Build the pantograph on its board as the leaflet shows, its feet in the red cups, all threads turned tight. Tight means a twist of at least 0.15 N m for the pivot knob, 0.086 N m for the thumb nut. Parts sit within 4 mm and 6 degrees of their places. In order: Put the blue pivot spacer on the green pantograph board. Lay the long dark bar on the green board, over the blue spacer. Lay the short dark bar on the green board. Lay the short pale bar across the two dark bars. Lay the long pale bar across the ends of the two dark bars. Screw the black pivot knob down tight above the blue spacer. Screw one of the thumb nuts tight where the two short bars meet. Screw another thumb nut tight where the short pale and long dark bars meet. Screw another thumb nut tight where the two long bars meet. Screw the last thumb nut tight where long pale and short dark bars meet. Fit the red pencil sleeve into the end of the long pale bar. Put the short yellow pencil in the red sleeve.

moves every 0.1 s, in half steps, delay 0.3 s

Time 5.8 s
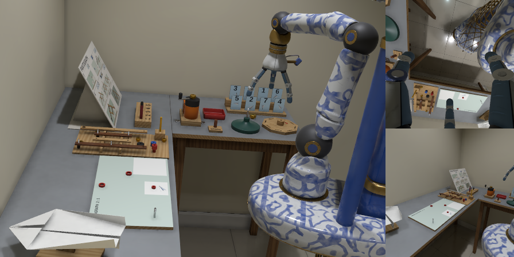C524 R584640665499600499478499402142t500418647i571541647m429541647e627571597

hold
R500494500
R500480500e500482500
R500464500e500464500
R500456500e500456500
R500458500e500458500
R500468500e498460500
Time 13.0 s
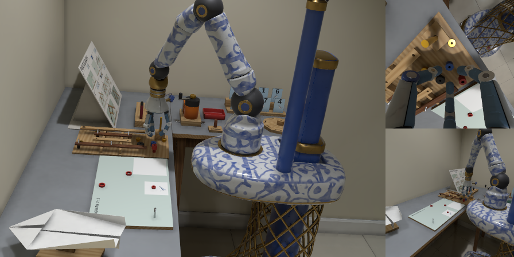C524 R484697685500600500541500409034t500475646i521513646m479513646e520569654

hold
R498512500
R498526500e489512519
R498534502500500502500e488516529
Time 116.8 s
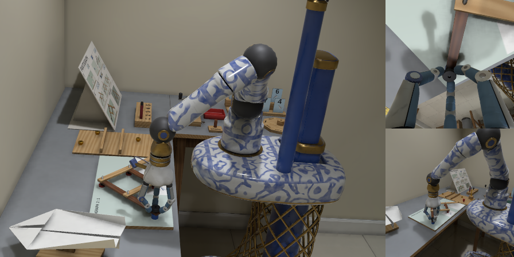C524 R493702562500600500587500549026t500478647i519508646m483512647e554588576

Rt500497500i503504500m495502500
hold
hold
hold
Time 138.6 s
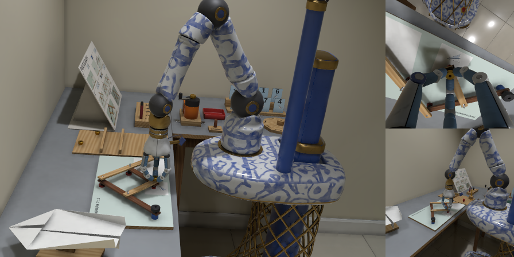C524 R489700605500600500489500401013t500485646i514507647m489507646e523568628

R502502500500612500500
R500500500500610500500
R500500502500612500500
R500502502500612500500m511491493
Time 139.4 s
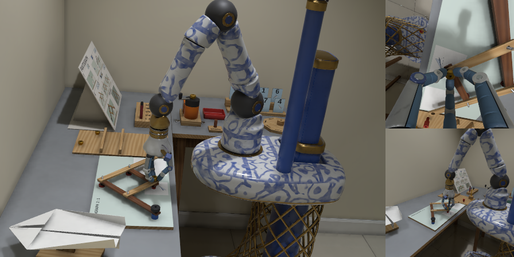C524 R489700605500600500402500522013t500485646i514508647m489507646e528568618

R500500502500612500500
R498500502500610502500
R498500500502610502500
R500500502500612500500
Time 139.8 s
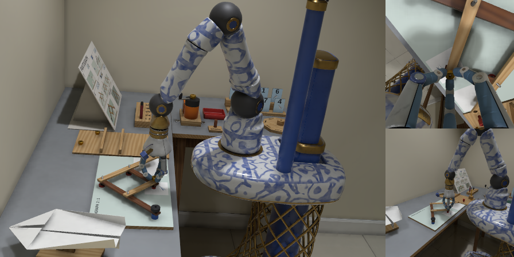C524 R489700605500600500451500587013t500485646i514508647m489507646e531569612

R500500502500612500500i485493492
R500500502500610500500
R500500502500612502500
R500500502500612502500i487492493
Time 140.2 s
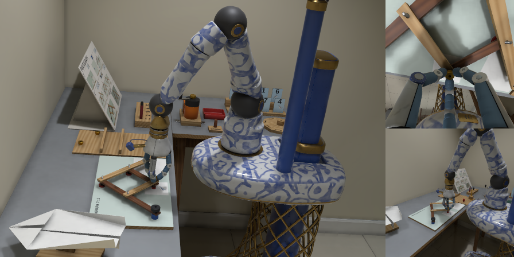C524 R489700605500600500532500595013t500485647i513507647m488506646e534570605

R498500502500608500500
R498500500500574500500
R500500502502530500500
R500500502t500510495i489491493m512493493
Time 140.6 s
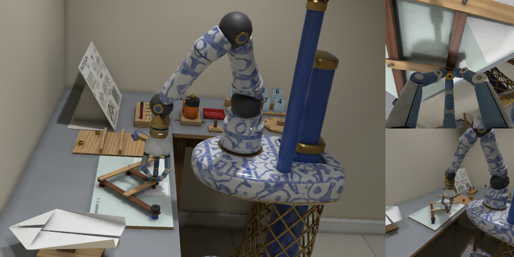C524 R489700605500600499592501540013t500485646i512508647m487506646e538573598

Rt500509496i490492494m510494494
Rt500510496i489491494m511493494
Rt500506497i493495496m507496496
Rt500501499i499499499m501499499
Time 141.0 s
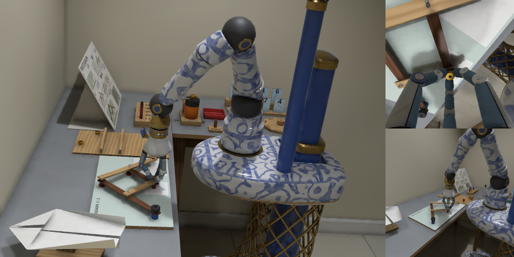C524 R489700605500600500600500507013t500486646i513508647m487507646e539575595

Rt500499500i501500500m499500500
Rt500499500i501501500m499500500
Rt500498500i502501500m499501500
Rt500497500i502501500m498501500
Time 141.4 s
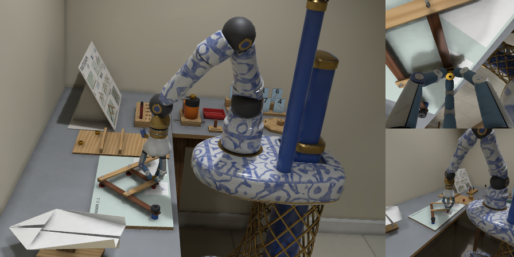C524 R489701605500600500600500507015t500485647i513509647m487507646e539575594

Rt500495500i504502500m496502500
Rm496502500
Rm498502500
Ri501500500
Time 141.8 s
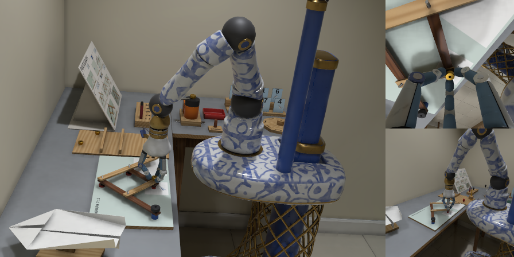C524 R489701605500600500600500508020t500483647i515510647m484508647e539575595

R500500500500482500500
R500500500500438500500
R500498500500400498500
R500498500500386498500
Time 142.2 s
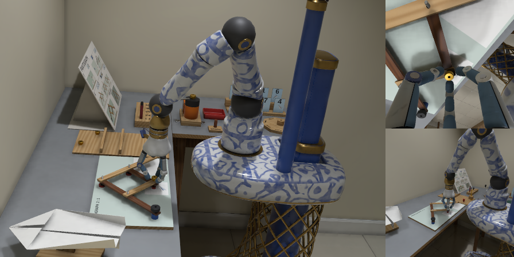C524 R489701605500600500600500508027t500479647i518511647m481511647e539575595

R500498500500384500500
R500498502500386500500
R500500500500384498500
R500500500500384498500
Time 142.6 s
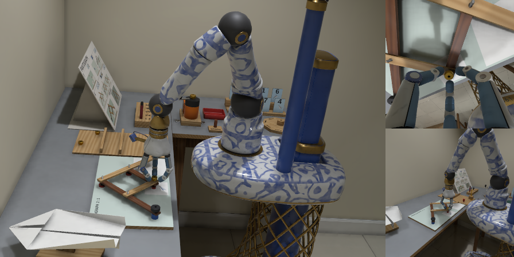C524 R489700605500600500576500566027t500479647i518511647m482511647e536572601

R500500500500384500500
R502500500500384500500
R500500500500386498500
R500500500500386498500
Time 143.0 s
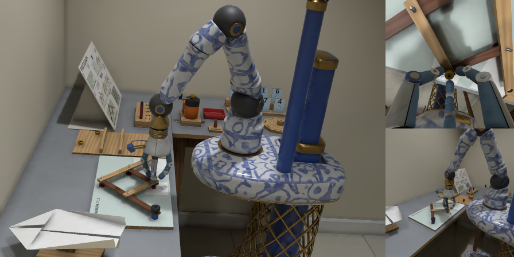C524 R489700605500600500499500600027t500479647i518511647m482511647e533570608

R500498500500384498500
R502498500500384498500
R500500500500384498500
R500500500498386500500e490500521
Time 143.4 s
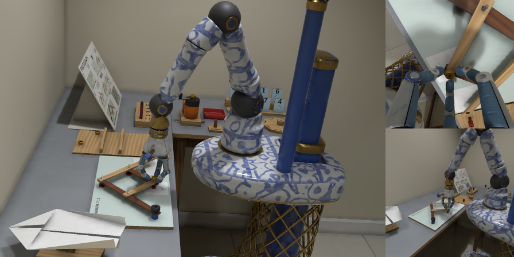C524 R489700605500600500423499564027t500479647i518511647m482511647e530568615

R500500500498386500500
R502500500500386500500
R500500500500384500500
R500500500500384500500
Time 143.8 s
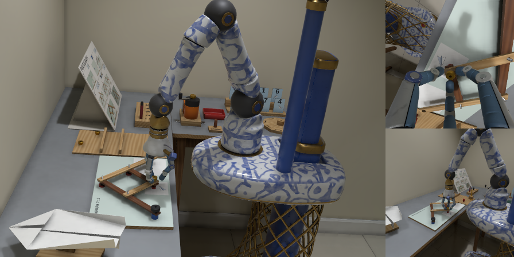C524 R489700605500600500402500482027t500479647i518511647m482511647e527568620

R500500500500384500500
R500500498500384500500
R500498498500386500500
R500498500500386500500
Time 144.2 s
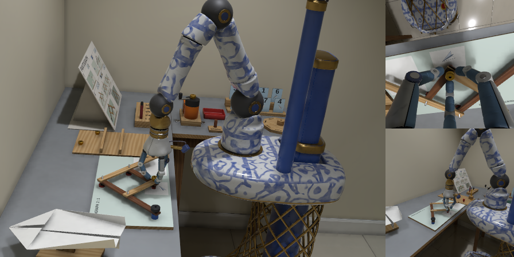C524 R489700605499600500450499413027t500479647i518511647m482511647e525568625

R500500500500384500500
R500500500500384500500
R500500500500386500500
R500500500500386500500
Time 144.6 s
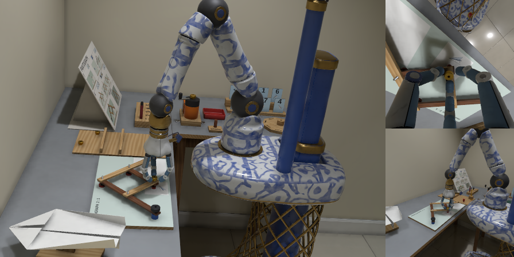C524 R489700605500600500534500406027t500479647i518511647m482511647e522568631

R500500500500384500500
R500500500500384500500e488506525
R500500500498386502500
R500500500498384502500
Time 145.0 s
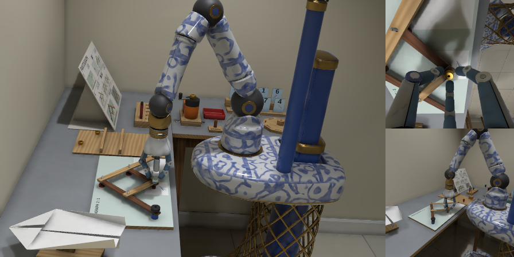C524 R489700605500600500594500465027t500479647i518511647m482511647e518569637

R500498500500402500500t500505500i495497499m504498500
R500498500500448500500i495496499
Rt500505500i495497500m504497500
Rt500505500i498499500m504497500
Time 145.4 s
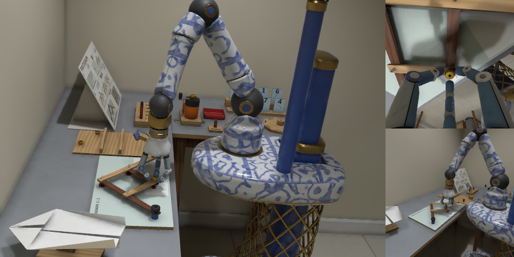C524 R489700605500600500587500549027t500479647i518511647m482511647e515571643

R500500500500500500500t500500499i500500499m504497500
Rt500499499i500500499m505498500
Rt500504498i495496498m503498498
Rt500511496i488492494m510494494
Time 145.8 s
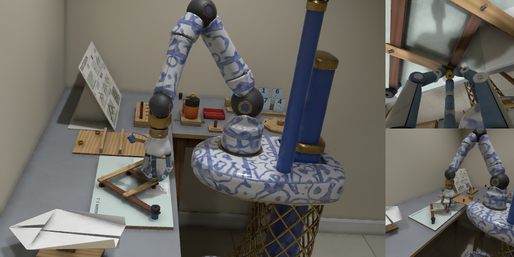C524 R489700605500600500573500568017t500484647i515509647m486508647e514572646

Rt500513495i485491492m513493492
Rt500513494i483490491m515492491
R500500500500510500500
R500502500500536500500
R502502500500566500500i484489490
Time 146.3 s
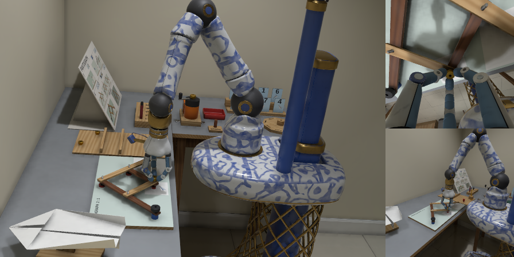C524 R489700605500600500573500568014t500485646i514509647m488506646e514572646

R502502502500592498500t500513494i483488490m515493491
R500502500500608498500t500515493i481487488m517492490
R500502500500614500500t500517492i479486486m518491489
R500502500500616500500t500517491i477486485m519490488
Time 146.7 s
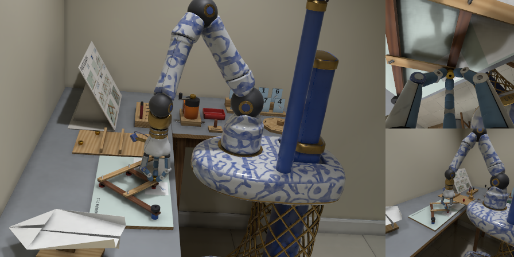C524 R489700605500600500588500547013t500486646i513509647m489506646e515571643

R502502502500616498500
R502502502500616498500
R502502500502616498500
R502502502502616498500
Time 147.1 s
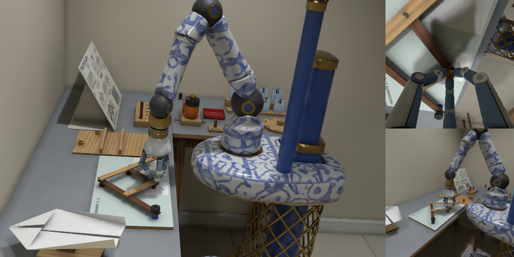C524 R489700605499600499594500466012t500486646i513509647m489506646e519569637

R502502502500616500500
R502502500500616500500t500517491i478485485m519492488
R502502500500616498500
R500502500500616498500
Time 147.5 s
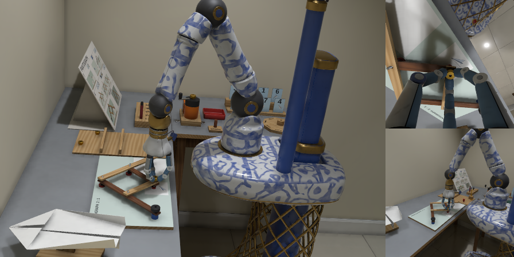C524 R489700605500600500535500406012t500486646i513509647m489506646e521568631

R500502500500616500500
R502502500500616500500
R502502500500616500500
R500502500500616500500m518492490
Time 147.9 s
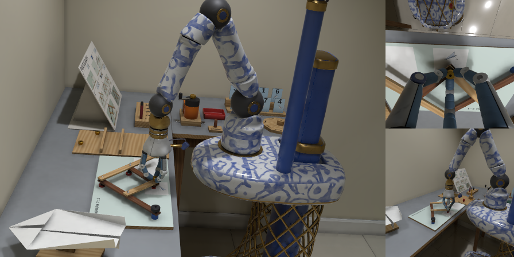C524 R489700605500600500451500413012t500486646i513509647m490506645e524568626

R500502500500616500500
R500502502500614500500
R500502502500616500500
R500502500502616500500
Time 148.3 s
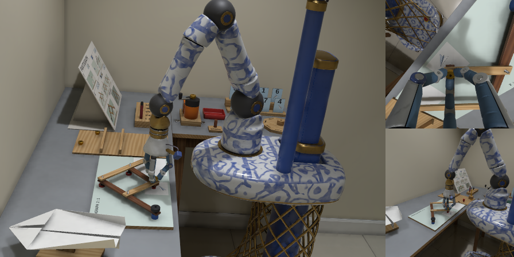C524 R489701605500600499402500481012t500486646i513509647m490506645e527568620

R498502500502616500500e515506461
R498502502500616500500
R498502502500614502500
R496502502500610502500
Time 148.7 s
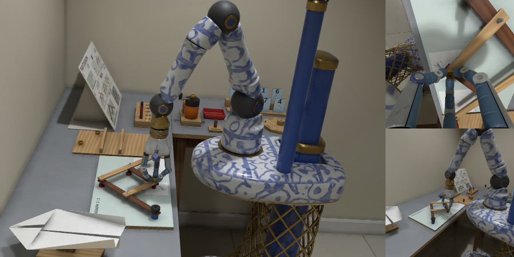C524 R490701605500600500422500562012t500486646i514508647m490506646e530568615

R496502502500596500500t500519490m518493489
R496500504500584500500
R496500504500576500500
R498502504502570500500i478490486m519489488
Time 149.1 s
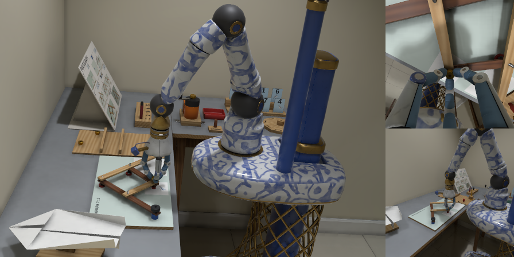C524 R490701604500600500495500600012t500485647i513508646m489506646e533570608

R498502504502564500500
R498500504500558502500i477492486m517486488
R498500504500552502500
R498500504500548500500
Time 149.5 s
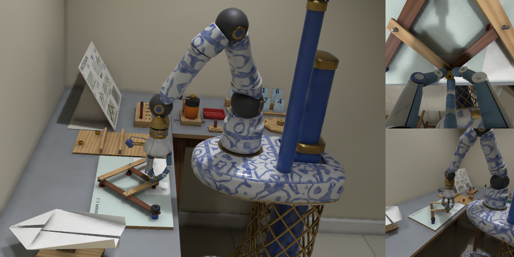C524 R490701604500600500551500586012t500486646i513505646m490509646e535571603

R500500504500544500500
R500502504502540500500
R500502504502536500500i477492486m517484487
R498500504500536500500i476493486m516484488
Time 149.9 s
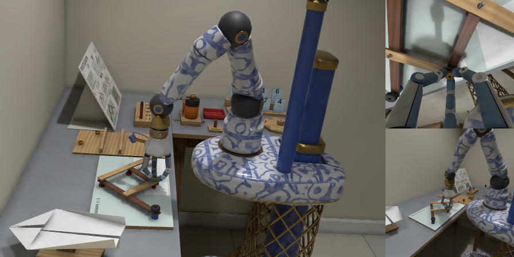C524 R489701604500600499581501559012t500486646i513506646m489509647e537572600

R500500504500536500500
R500500500500534500500i478495488m516482488
R500500500500534500500i479497488m517480487
R500500500500530500500
